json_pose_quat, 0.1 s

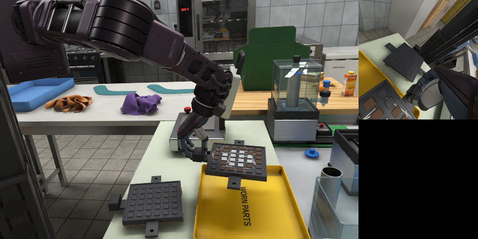R 349 -381 977, 23 -11 -97, -81 53 -25, 20, tips 16 23 104, 15 56 105, 3 55 105, -11 52 101, -24 52 92. Base. Camera 35 -906 1335, 42 82 -39, 88 -48 -7
{"arm": {"position": [0.349, -0.381, 0.977], "rotation": [0.075, -0.474, 0.871, -0.104], "gripper": 0.020, "thumb": [0.016, 0.023, 0.104], "index": [0.015, 0.056, 0.105], "middle": [0.003, 0.055, 0.105], "ring": [-0.011, 0.052, 0.101], "little": [-0.024, 0.052, 0.092]}, "base": [0.000, 0.000, 0.000]}

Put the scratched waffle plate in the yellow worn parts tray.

{"arm": {"position": [0.368, -0.443, 0.961], "rotation": [0.076, -0.466, 0.874, -0.114], "gripper": 0.006, "thumb": [0.018, 0.066, 0.078], "index": [0.017, 0.032, 0.095], "middle": [0.004, 0.041, 0.099], "ring": [-0.010, 0.050, 0.101], "little": [-0.023, 0.052, 0.092]}}
